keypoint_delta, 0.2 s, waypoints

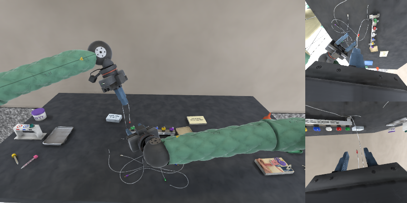R -77 448 523, -44 28 85, -87 10 -48, 46. L -115 341 570, 38 91 -17, 40 0 91, 0. Camera 589, 0 51 86, 100 0 0

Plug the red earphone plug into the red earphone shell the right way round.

R493499515471506485526500513 L500500500502500504498500496
